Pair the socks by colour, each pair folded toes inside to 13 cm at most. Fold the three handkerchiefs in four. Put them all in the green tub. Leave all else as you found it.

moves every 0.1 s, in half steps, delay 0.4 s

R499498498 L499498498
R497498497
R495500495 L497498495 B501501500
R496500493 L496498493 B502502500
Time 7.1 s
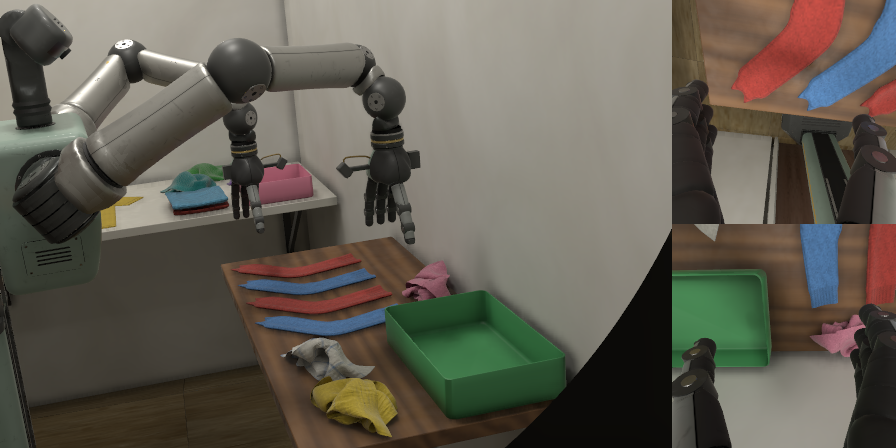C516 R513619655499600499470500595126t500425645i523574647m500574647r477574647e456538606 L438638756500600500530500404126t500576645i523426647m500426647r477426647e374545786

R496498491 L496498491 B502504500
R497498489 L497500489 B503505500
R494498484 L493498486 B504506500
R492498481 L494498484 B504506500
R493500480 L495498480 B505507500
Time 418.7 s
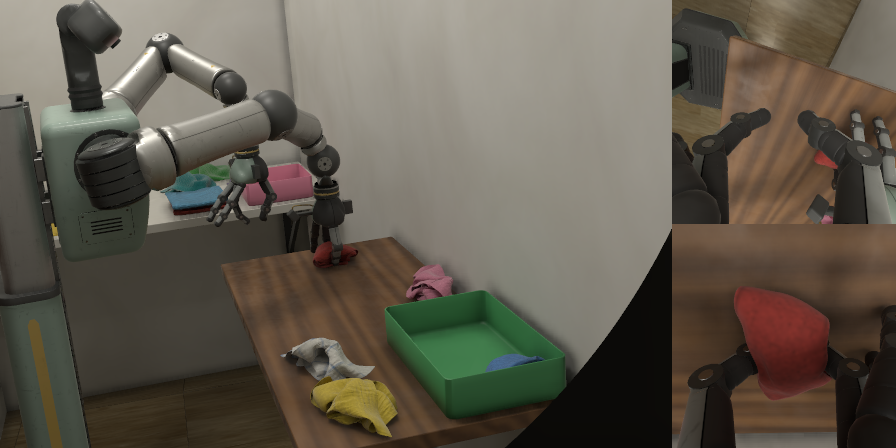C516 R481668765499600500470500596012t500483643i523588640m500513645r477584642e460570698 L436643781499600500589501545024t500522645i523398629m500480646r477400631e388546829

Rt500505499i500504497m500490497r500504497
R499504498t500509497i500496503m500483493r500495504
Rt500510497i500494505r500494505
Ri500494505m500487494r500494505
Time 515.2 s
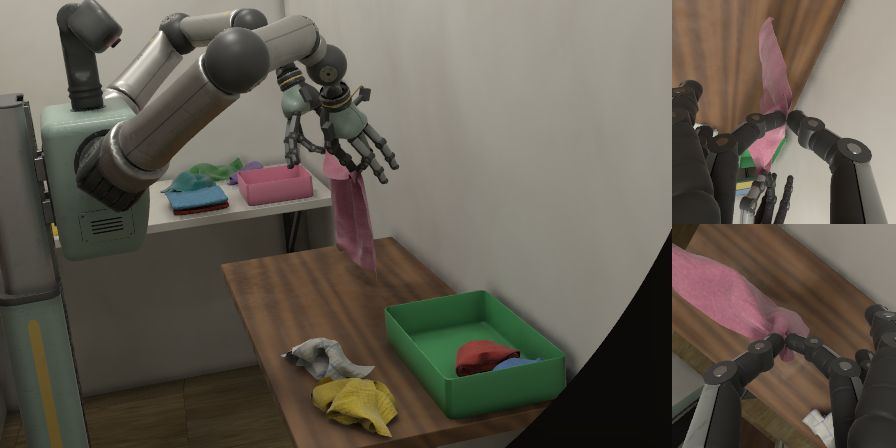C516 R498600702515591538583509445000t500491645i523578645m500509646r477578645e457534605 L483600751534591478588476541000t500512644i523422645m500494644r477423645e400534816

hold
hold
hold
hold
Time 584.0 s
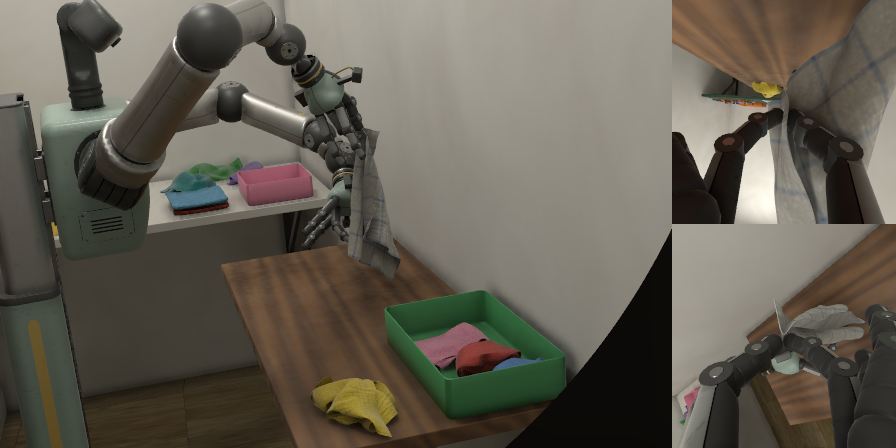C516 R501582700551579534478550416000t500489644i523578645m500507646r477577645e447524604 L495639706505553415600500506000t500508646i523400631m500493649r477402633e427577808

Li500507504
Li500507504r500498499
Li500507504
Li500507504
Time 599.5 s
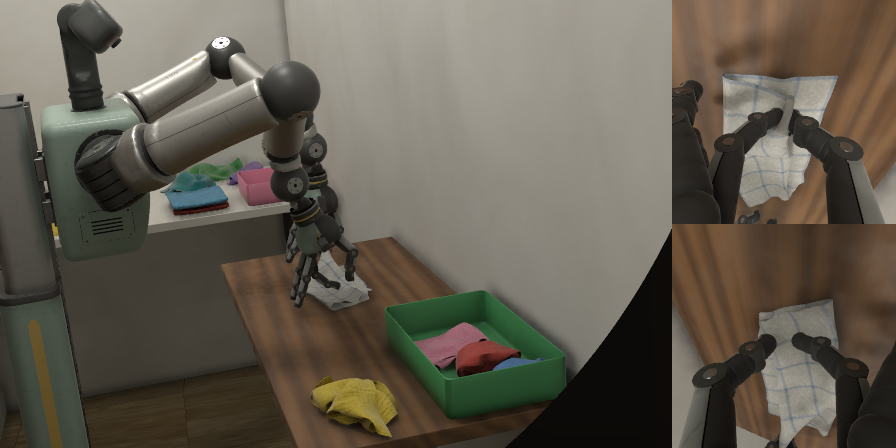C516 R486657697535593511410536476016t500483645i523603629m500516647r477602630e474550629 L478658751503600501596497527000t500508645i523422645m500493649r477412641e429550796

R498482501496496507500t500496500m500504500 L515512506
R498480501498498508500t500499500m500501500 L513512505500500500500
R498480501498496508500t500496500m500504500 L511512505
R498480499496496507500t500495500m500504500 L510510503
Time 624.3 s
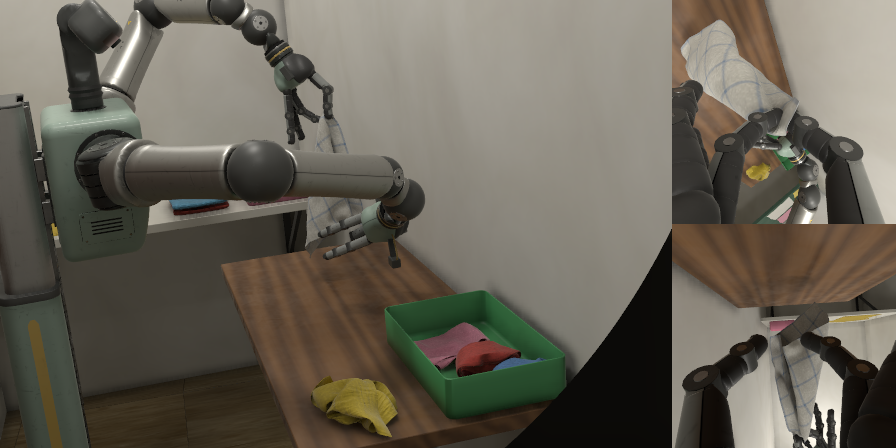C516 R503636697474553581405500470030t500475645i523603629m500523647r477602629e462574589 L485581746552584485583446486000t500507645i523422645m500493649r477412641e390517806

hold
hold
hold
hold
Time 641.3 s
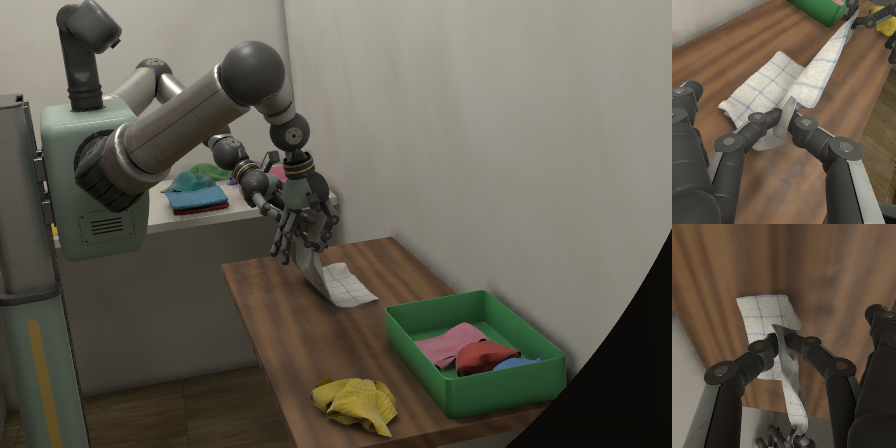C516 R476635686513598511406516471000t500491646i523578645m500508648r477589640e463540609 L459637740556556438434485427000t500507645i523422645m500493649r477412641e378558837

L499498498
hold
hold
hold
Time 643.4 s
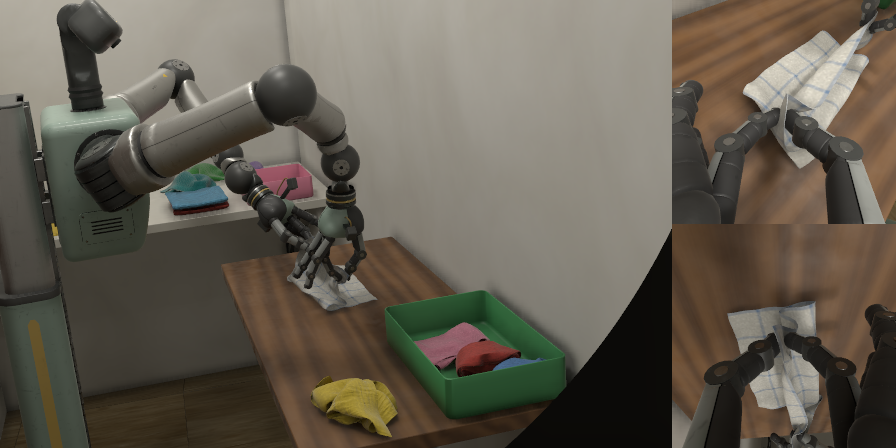C516 R489655694489599507405492469000t500491646i523578645m500508648r477589640e474553626 L469655747562561451446488416000t500507645i523422645m500493649r477412641e393563833

R523520508497496510500 L515516506506496500500e513520497
R517516506498498508500 L514512504e511512499
R510510503 L506506500502498501500e509512496
Le502506501
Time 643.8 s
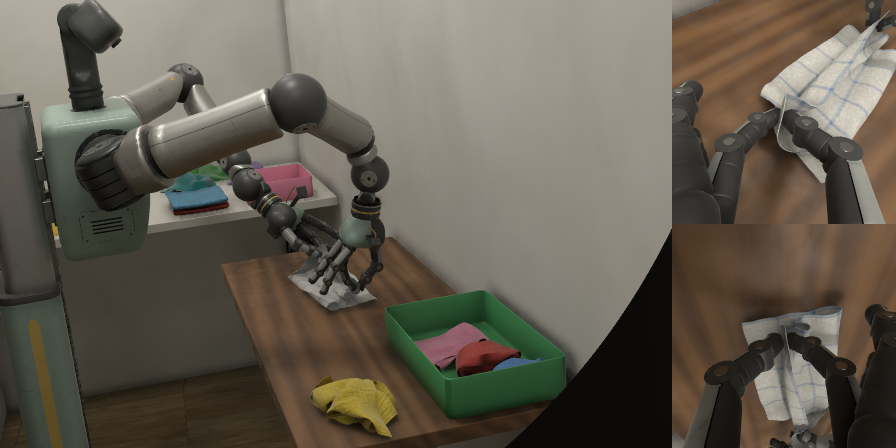C516 R495661697478597505407480467000t500491646i523578645m500508648r477589640e477558635 L474661749564563457450492414000t500507645i523422645m500493649r477412641e397568832

R499498498500500500500
L498496499
hold
hold
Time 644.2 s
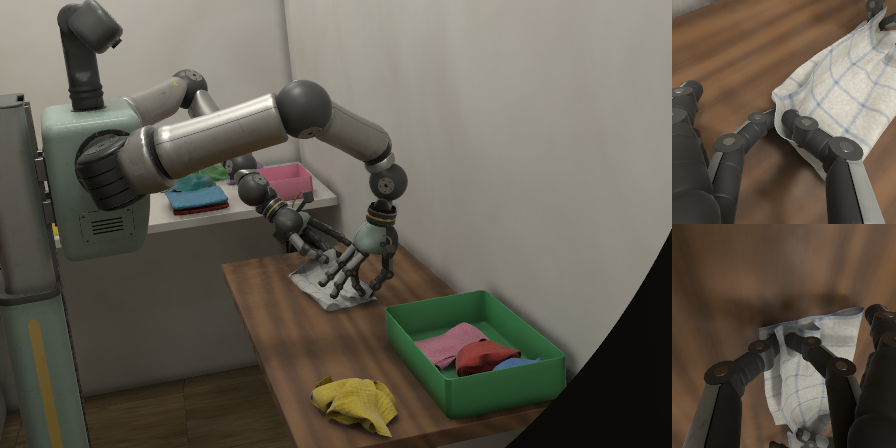C516 R498665698473596503409475466000t500491646i523578645m500508648r477589640e478560640 L477663750565565460451494413000t500507645i523422645m500493649r477412641e398570832

hold
hold
R498498499t500509496i500502499m500484493r500501499 L501498498t500492497i500498499m500517492r500498499
R500498500t500506497i500512494m500490495r500504497 L504498501t500495498i500488494m500511494r500493495e497510503
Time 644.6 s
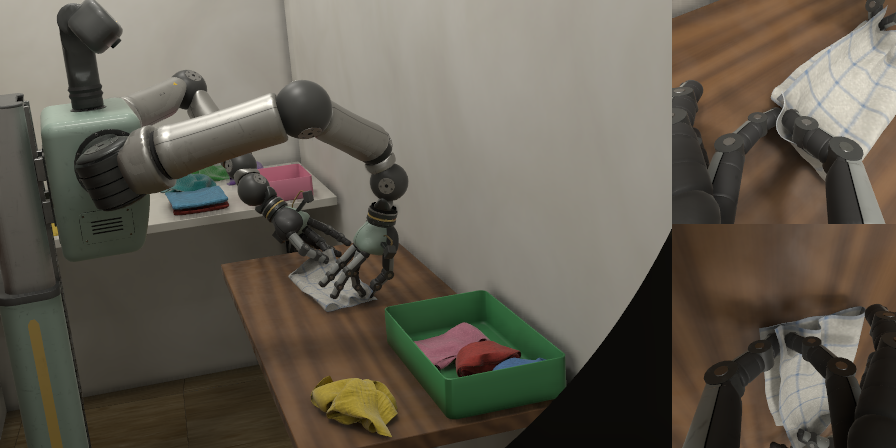C516 R498664698472596503409475466000t500491646i523578645m500508648r477589640e478560640 L477663750565565460452494413000t500507645i523422645m500493649r477412641e398570832

R502496501t500499499i500514492m500499498r500512491 L504498501498498499500t500502500i500481489m500502497r500493495e495514505
R502496501t500501499i500517489 L501498502498498501500t500499500i500482488r500489491e495516503
R502496501t500497499i500514490m500502499r500509493 L502496501t500504500i500488491m500500497e492512506
R501496498t500499499i500510492m500501499r500504496 L502494501499498502500t500502500i500492493m500501498r500493494e492512506
R501496498t500495499i500506495m500504499r500504496 Lt500506500m500498498r500496496e495510505
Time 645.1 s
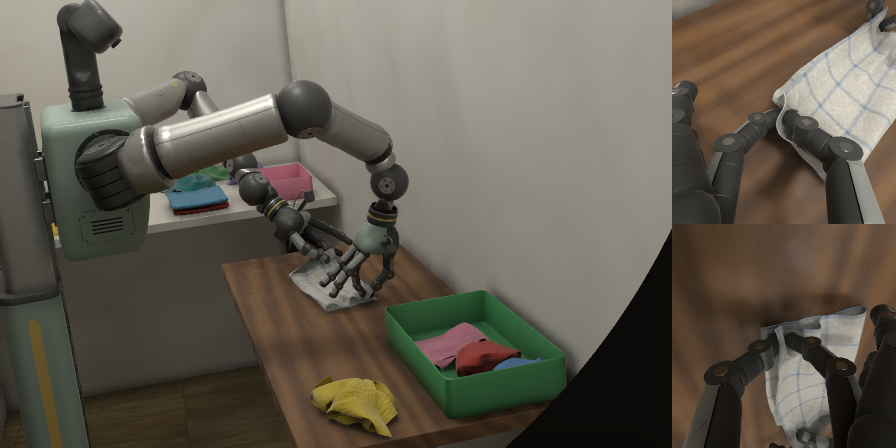C516 R499664698472596503409475466000t500491645i523587640m500508648r477591639e478560641 L478663750565564460452494413000t500507645i523411640m500492649r477407637e397571833

R499494498t500498500m500502500 L498496499498498501500t500504500m500499499r500496496
R498494499501494498500t500495500m500504500 L498494501493494504500t500505500m500495500r500497497
R498490499502488494500t500497501 L497490503490492508500t500502500m500497501
R496486499502486492500t500494500m500506500 L494486507487492509500t500504500m500494501
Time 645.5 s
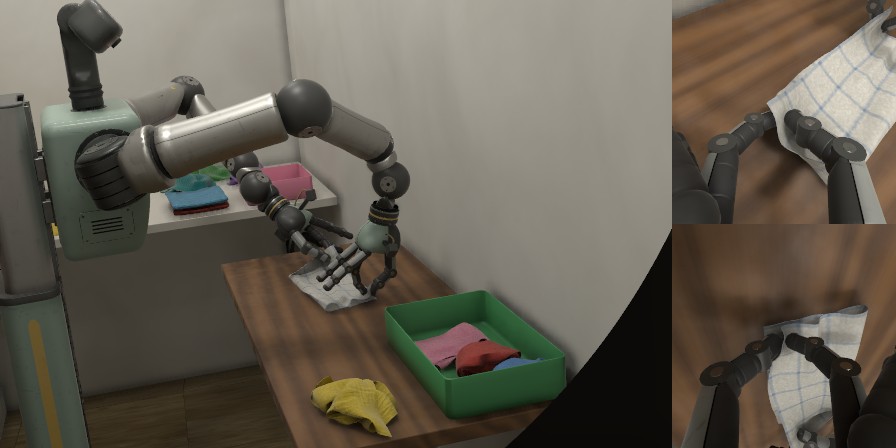C516 R500664698473596503409475467003t500489644i523601630m500510646r477600632e478560641 L478662751565565460453492412001t500510645i523399630m500492646r477400632e395574834

R497480497502486492500t500498500m500502500 L492486508487492511500t500502500m500497501e479504509
R499476498502486492500t500495500m500504500 L491482512487490511500t500505500m500495500e477504509
R499474498502486492500t500498500m500502500 L488480513489490512500t500502500m500499500r500496496e477496509
R499470498504484493500t500495500m500505500 L488476515487492511500t500504500m500496500
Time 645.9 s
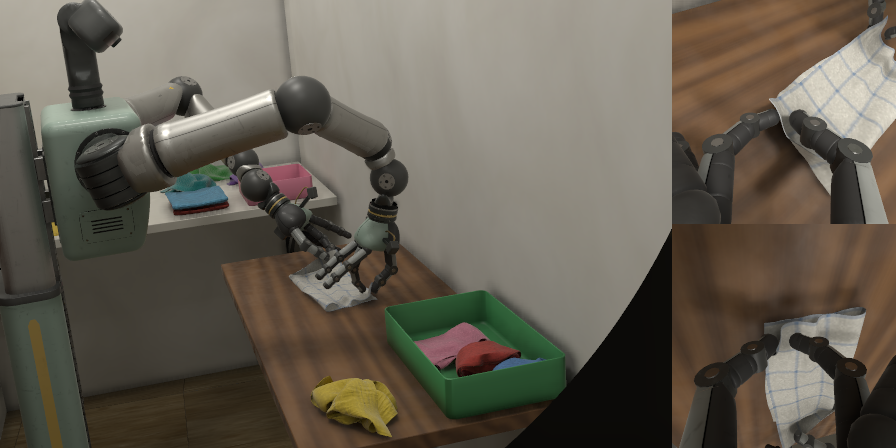C516 R499662698475597502411478460012t500485645i523603629m500514646r477602629e478557641 L478661752563565458458484411010t500515645i523398629m500487646r477401632e393574835

R497470495504484493500t500498500m500502500 L485478517487492511500t500501500m500499500
R499466496502486492500t500495500m500505500 L483476518487490511500t500504500m500495500e466500510
R499468498502488492500t500495500m500505500 L483474516489492510500t500506500m500494500e466500510
R498480499502492494500 L489484510494496507500m500495500
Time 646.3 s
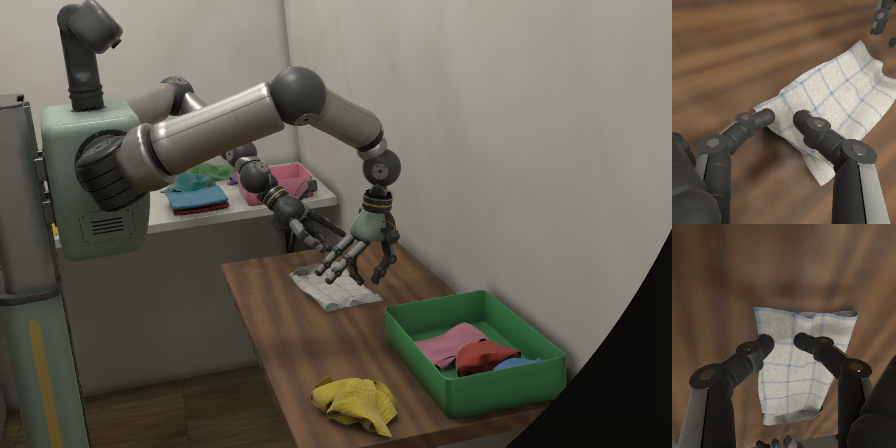C516 R500656698481598502416485449021t500480645i523603629m500519646r477603629e476553639 L475656755560566456467470410018t500519645i523398629m500483647r477400632e387573837

Rt500497500 L495494503
L501498498500500500500
hold
R499498498
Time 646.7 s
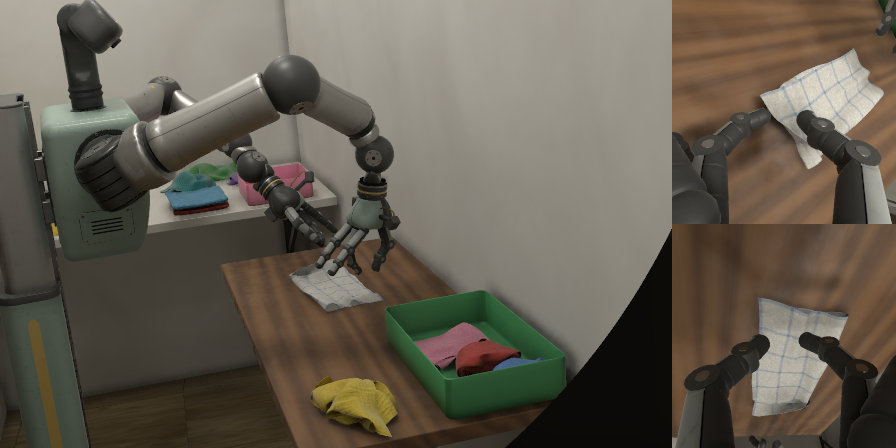C516 R499651698486599502419490442029t500476645i523603629m500523646r477603629e474548637 L473652758559567455473463411027t500523645i523398629m500478647r477400632e380573839

L496498499500500500500
R493498502500496500500 L498494501497498503500
R490498508500490500500 L497492505494494507500
R489498512501486498500 L496490509492492508500
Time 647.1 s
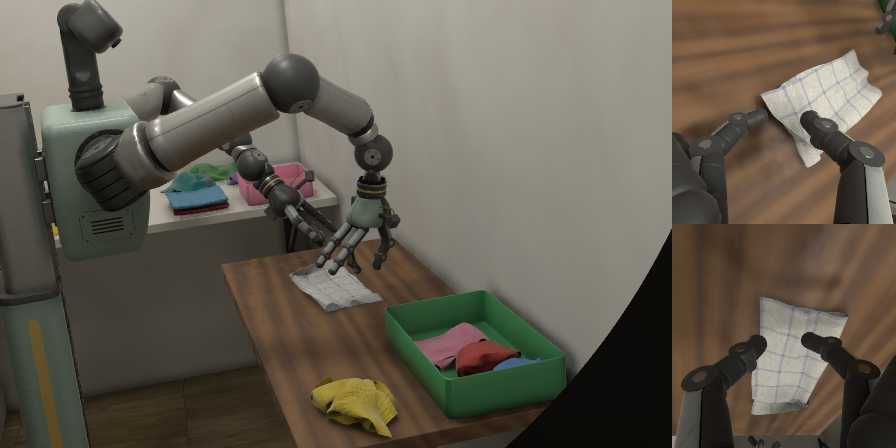C516 R500651698486599502419489442032t500475645i523603629m500524646r477603629e474548637 L473652758559567455474463411030t500525645i523398629m500477647r477400632e380573839

R488498513502486499500 L496490509489492510500
R486498515502486499500 L496488509487490511500
R486500515502484499500t500499500m500501500 L495488511487490511500
R485500517501482496500 L496486514486490513500
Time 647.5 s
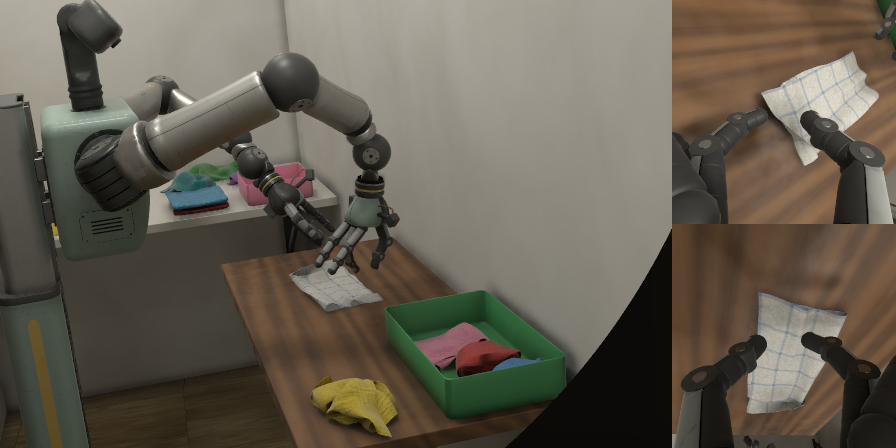C516 R498651699486599501423490437032t500474645i523603629m500524646r477603629e474548639 L472651760557568454478458412030t500525645i523398629m500477647r477400632e378573840

R485500519501480496500 L496486514486488515500
R485500519503478497500 L495486513486488515500
R483500518503478497500 L495484513484486514500
R483500518503476497500 L495484513483486516500
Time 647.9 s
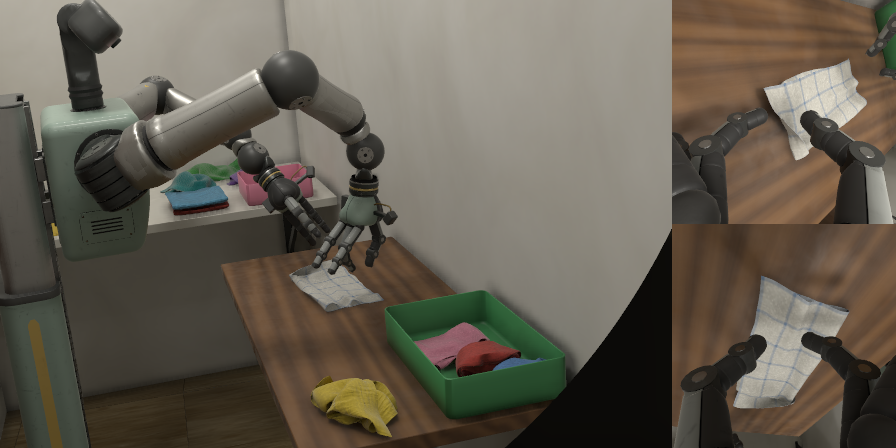C516 R496651703488599500431492428033t500474645i523603629m500524646r477603629e474547641 L472649762555568451489448415030t500525645i523398629m500477647r477400632e375572840

R483500518503476497500t500499500m500501500 L495486513483486518500
R483500518503476497500 L496486514481486518500
R483502518503474497500 L497486512481484518500
R483502518503474497500 L497488512481484518500
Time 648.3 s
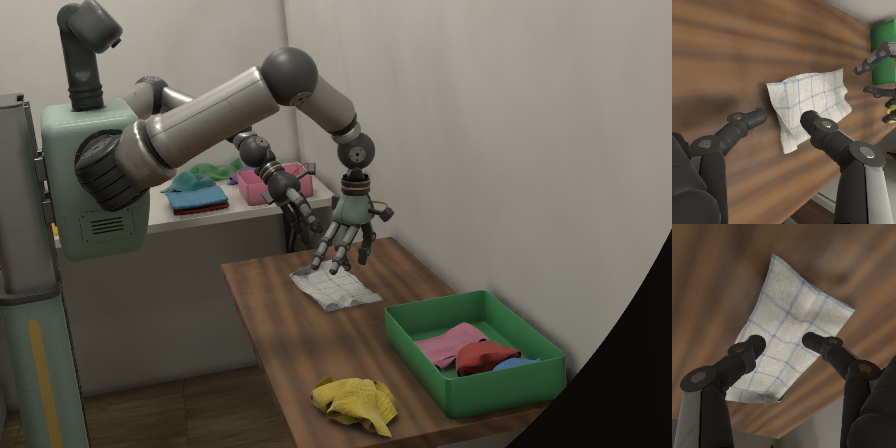C516 R492651707490600500444495418033t500474645i523603629m500525646r477603629e473546644 L471646766552568449504438422030t500525645i523398629m500477647r477400632e372572841

R483502518503474497500 L497488512480484520500
R485502517503472497500 L497490510480484522500
R486502515501472496500t500499500m500501500 L497490510482484522500
R486502513501472496500 L497490510481482524500e504492499
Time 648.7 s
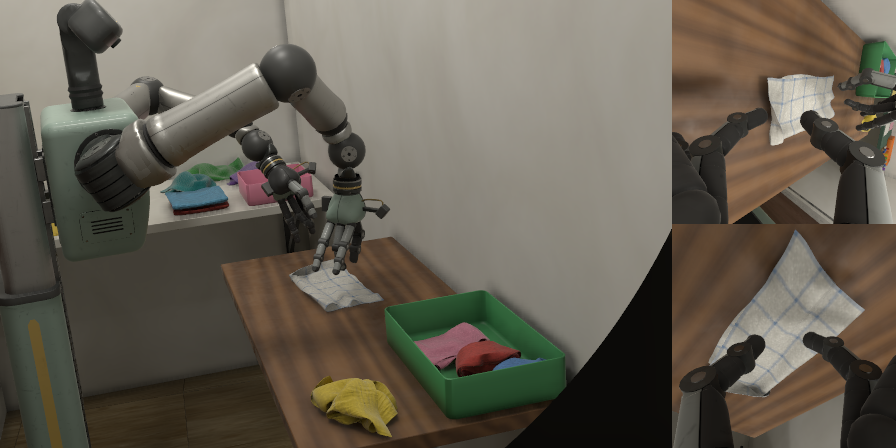C516 R489652712492600500460497408035t500473645i523603629m500525646r477603629e473545648 L470643769549568445522429433030t500525645i523398629m500477647r477400632e369573841

R486504515503472497500 L498490508481482526500
R486504513503472497500 L498490508481484526500
R489504510503472497500t500499500m500501500 L500492508481484526500
R489504510503476497500 L500492508483484527500
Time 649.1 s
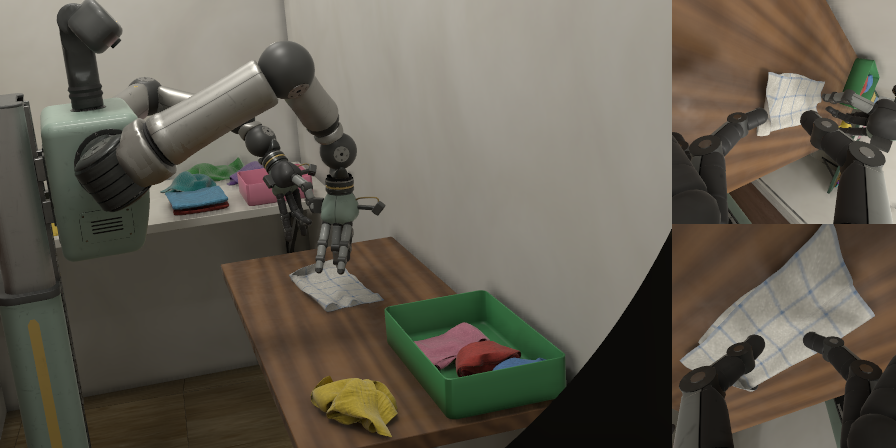C516 R486653716495600500480499402036t500472645i523603629m500526646r477603629e472543652 L470642771545567441542426448030t500525645i523398629m500477647r477400632e369572841

R489504510502480499500 L500492508483484527500
R490506508502484499500 L500490508481482526500
R492508506501488498500 L500492508481484526500
R492510506501488498500 L498494506483484525500
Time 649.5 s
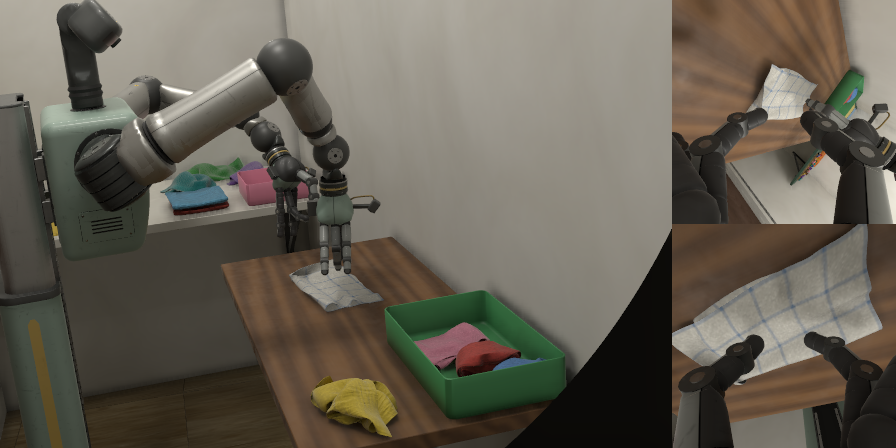C516 R484654719497600501500501400037t500472645i523603629m500527646r477603629e471543654 L470640774539567437563430465030t500525645i523398629m500477647r477400632e370572841

R492512506501490498500 L500494506483484525500
R493514504500490500500 L501494504483484525500
R493514504500490500500 L501494504484486523500
R495514503501492498500 L501496504484486521500
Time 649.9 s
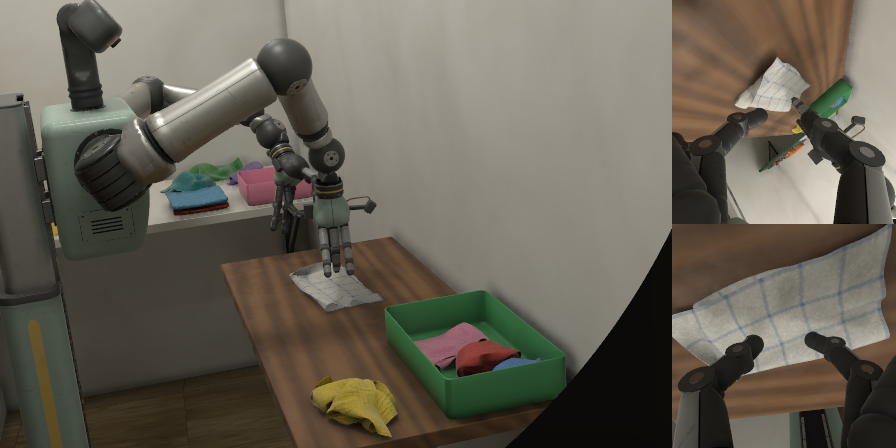C516 R483656721498600502511502401038t500471645i523603629m500527646r477603629e471543657 L470639776534565432579441483030t500525645i523398629m500477647r477400632e371572841

R495514503501492498500 L501496504484486521500
R495514503501492498500 L501496502487488519500e511498499
R495514503500492500500 L501496502487488519500
R496514501502492501500 L502496501487488517500
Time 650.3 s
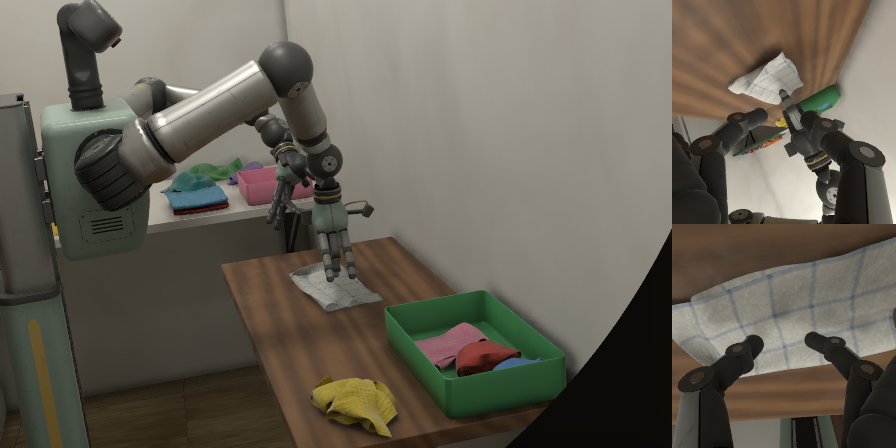C516 R481659722499600501518502402038t500471645i523603629m500527646r477603629e471545659 L470638777531562428589455499030t500525645i523398629m500477647r477400632e372573841

R496512499502492501500e508518502 L502498501489490518500
R496512499501494498500e508520500 L500498500490492516500
R498510499501494498500e508522502 L500498500491492512500
R497510497 L500498500491492510500
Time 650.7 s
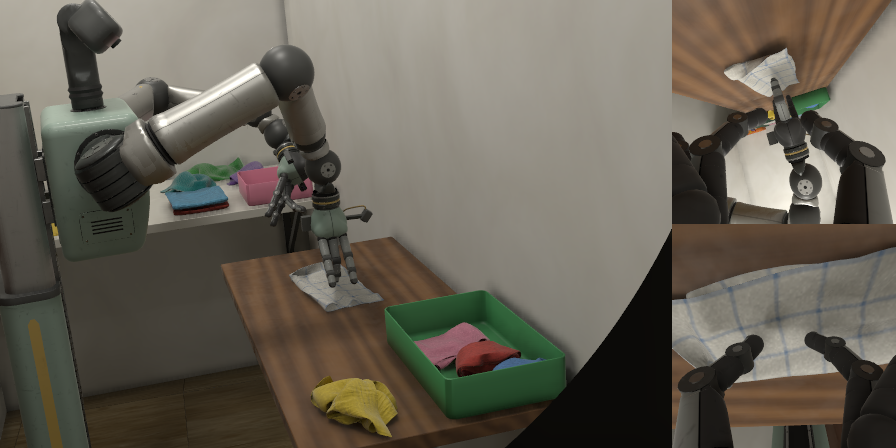C516 R481663723499600502524502403038t500471645i523603629m500527646r477603629e472547661 L471637778529559425594469512030t500525645i523398629m500477647r477400632e373574841

R499506498500496500500 L500498500493492511500
R498504499
hold
hold
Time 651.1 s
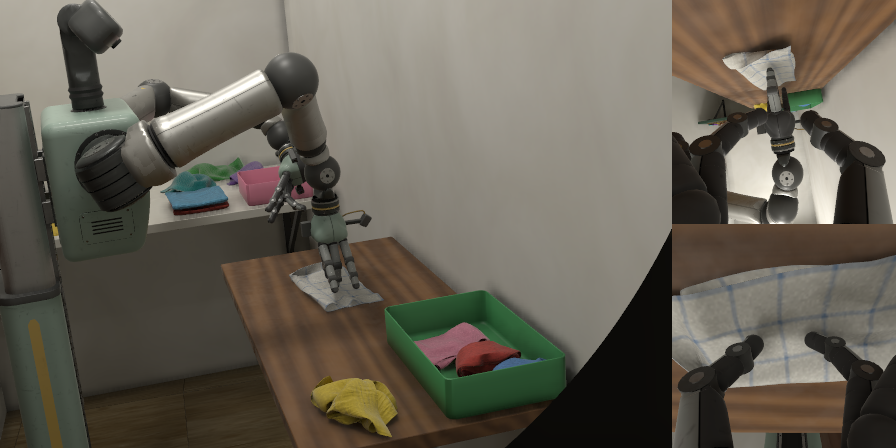C516 R480665723499600502528502404038t500471645i523603629m500527646r477603629e473550660 L471637779528556422596480519030t500525645i523398629m500477647r477400632e374575841

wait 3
R499502498
R499504498
R499506498
R499506498
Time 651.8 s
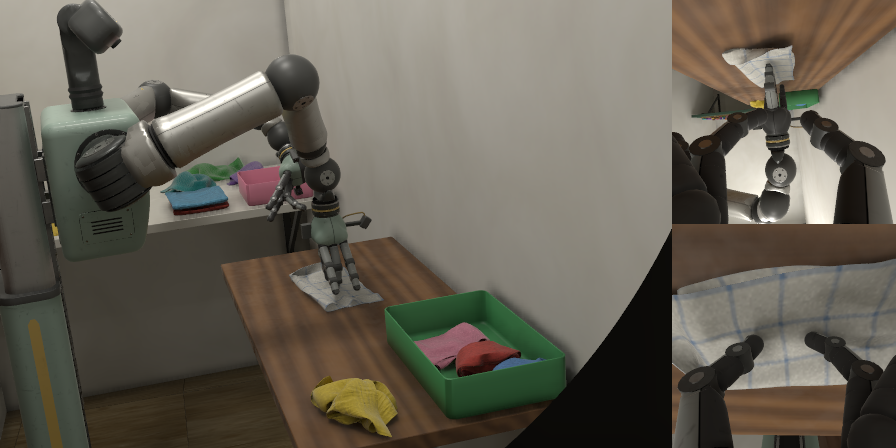C516 R480666724499600502530502405038t500471645i523603629m500527646r477603629e473551661 L471638779527556422596483521030t500525645i523398629m500477647r477400632e374575841

R499508498
Rt500499500m500501501
hold
Rt500499500
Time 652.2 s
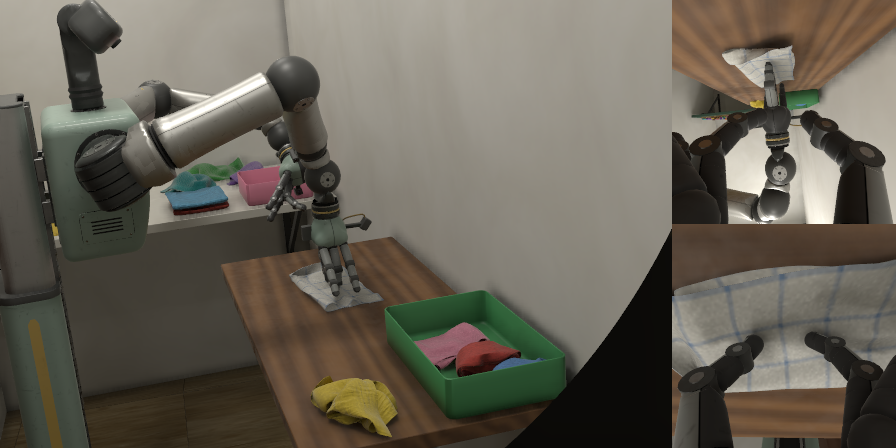C516 R480667724499600502530502405038t500471645i523603629m500527646r477603629e473552661 L471637779527556422596483521030t500525645i523398629m500477647r477400632e374575841

Rm500502501 L501498498
Rt500498500
Rm500503502
Rt500498500
Rm500503502
hold
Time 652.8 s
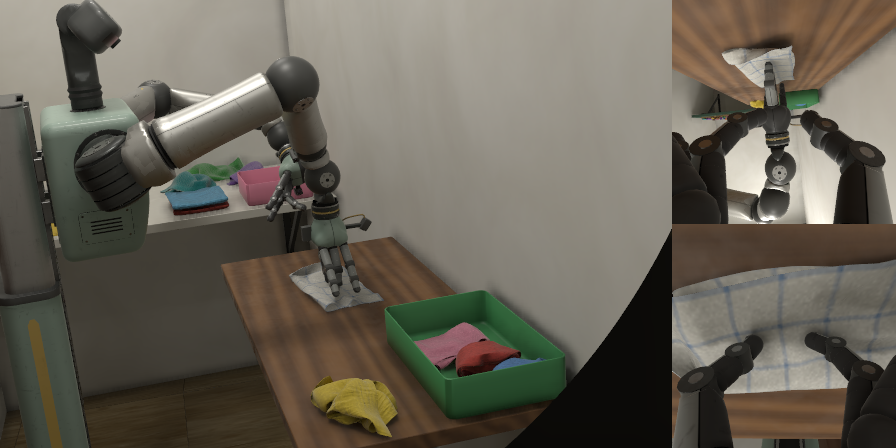C516 R480667724499600501530501404040t500470645i523603629m500527646r477603629e473552661 L471637779527556422596483521030t500525645i523398629m500477647r477400632e374575841

Rm500504502
Rt500501500
Rm500501501
Rt500505500m500496501
hold
Rt500505500
Rt500505500m500496501
Rt500505500
Rt500505500m500496500
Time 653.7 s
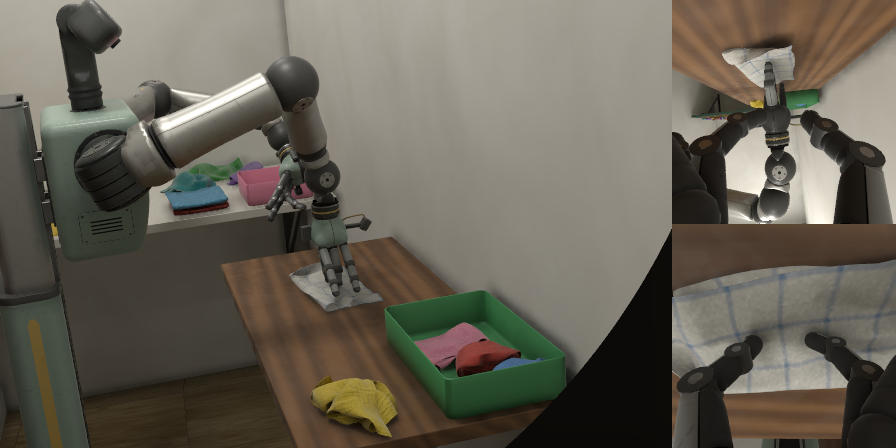C516 R480667724500600501530501404036t500472645i523603629m500526646r477603629e473552662 L472637779527556422596483521030t500525645i523398629m500477647r477400632e374575841

Rt500505500m500496500
Rt500505500m500496501
hold
Rt500504500m500497501
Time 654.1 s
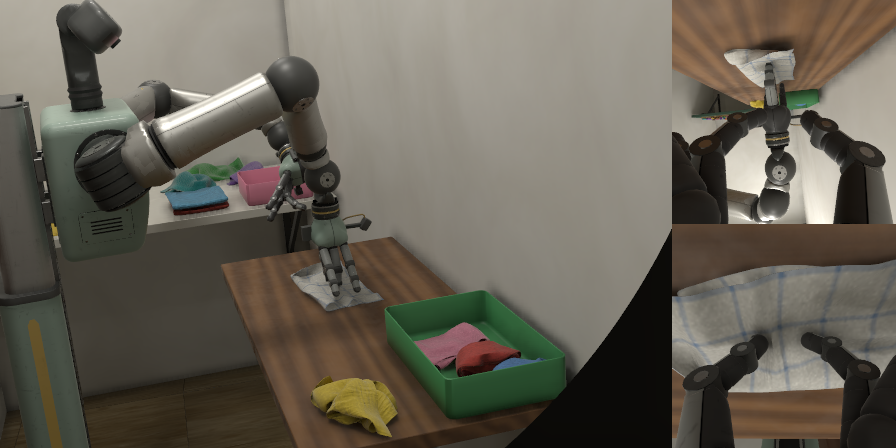C516 R480667724500600501530501404028t500477645i523603629m500523646r477603629e473552662 L472637779527556422596483521030t500525645i523398629m500477647r477400632e374575841

Rt500504500m500496501
Rt500504500
Rt500504500m500496500
Rt500504500m500496500
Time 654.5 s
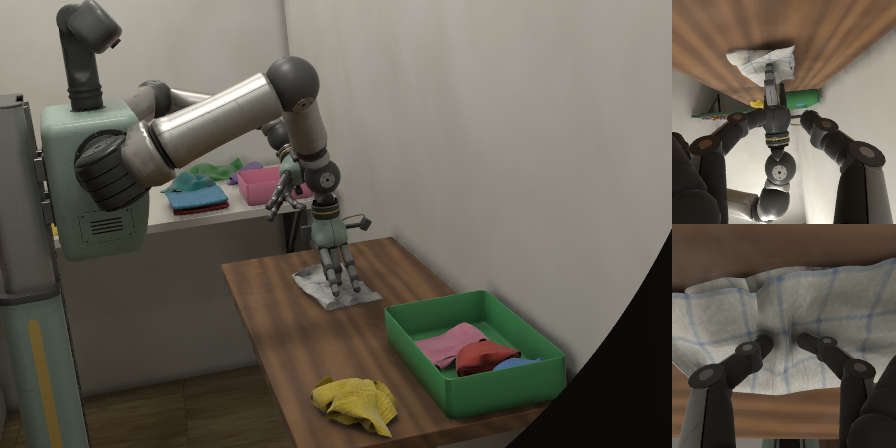C516 R480667724499600502530502405019t500482645i523603629m500519646r477603629e473552661 L472637779527556422596483521030t500525645i523398629m500477647r477400632e374575841

Rt500504500
Rt500504500m500497501
Rt500504500m500497501
Rt500504501m500497501
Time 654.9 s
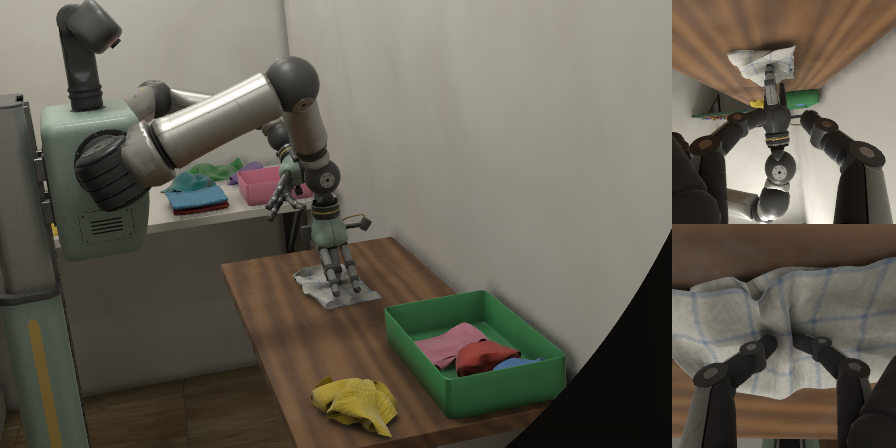C516 R480667724499600502530502405010t500486645i523603629m500513646r477603629e473552661 L472637779527556422596483521030t500525645i523398629m500477647r477400632e374575841

Rt500504500m500496500
Rt500501500m500498500
Rt500505498i500498502m500492498r500498502
Rt500508496i500494505m500488495r500495504
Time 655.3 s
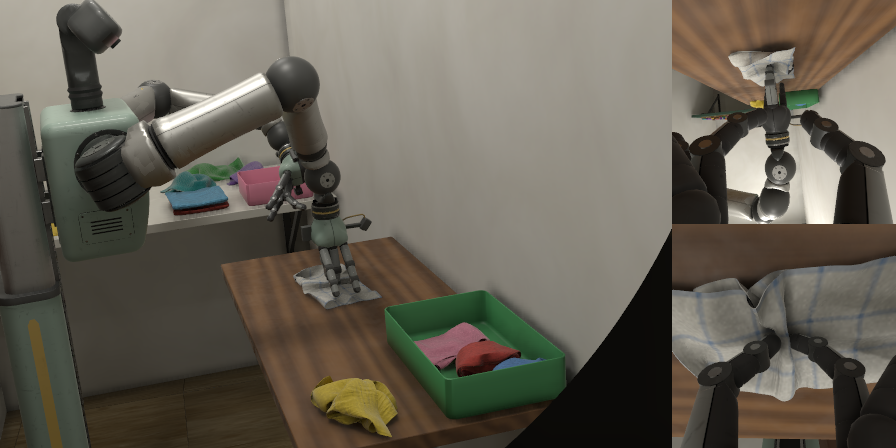C516 R480667724499600502530502405005t500488645i523603629m500511646r477603629e474552661 L471637779527556422596483521030t500525645i523398629m500477647r477400632e374575841

R499506496t500509496m500487495r500494505
Ri500494505r500494505
Ri500494505r500494505
R499506496i500493505r500493505
Ri500493505r500493504
